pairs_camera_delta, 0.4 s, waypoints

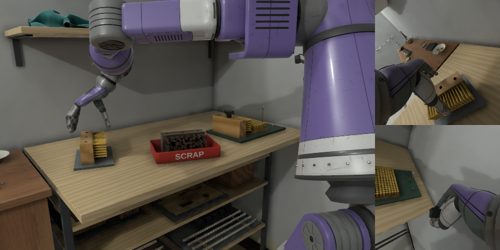R 464 -95 1122, 2 97 26, 20 -26 95, 18, tips 16 23 124, 15 68 125, 7 44 63, -10 42 56. L -320 3 961, 2 97 26, 95 -9 29, 95, tips 15 9 124, 21 -100 126, 4 -103 126, -12 -104 122. Base. Camera 1158, -1 -97 -26

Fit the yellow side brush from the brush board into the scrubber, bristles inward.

R: position x=+0 y=+0 z=+0 grip=-15 thumb thumb_x=+2 thumb_y=+20 thumb_z=-5 index index_x=+3 index_y=-20 index_z=-6 middle middle_x=+0 middle_y=+0 middle_z=+0 ring ring_x=+0 ring_y=+0 ring_z=+0 | L: position x=+6 y=+47 z=+16 rotation rx=-0.4 ry=-0.3 rz=-0.1 grip=+1 thumb thumb_x=+0 thumb_y=+0 thumb_z=+0 index index_x=+0 index_y=-3 index_z=-1 middle middle_x=+0 middle_y=+0 middle_z=+0 ring ring_x=+0 ring_y=+0 ring_z=+0 | base forward=+0 left=+0 turn_left=+0.0
